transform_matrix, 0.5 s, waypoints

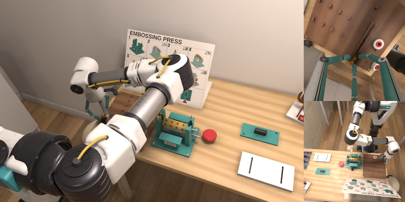R 435 68 28, 0 0 -100, -100 4 0, 30, tips 0 -21 200, 19 11 200, -18 11 200. Base. Camera -126 -468 936, 59 30 -75, 35 -93 -9
matrix: -0.038 -0.999 0.000 0.435 -0.999 0.038 -0.002 0.068 0.002 0.000 -1.000 0.028; gripper: 0.030; thumb: 0.000 -0.021 0.200; index: 0.019 0.011 0.200; middle: -0.018 0.011 0.200
base: 0.000 0.000 0.000

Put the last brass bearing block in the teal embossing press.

gripper: 0.003; thumb: 0.000 -0.011 0.200; index: 0.010 0.007 0.200; middle: -0.011 0.007 0.200
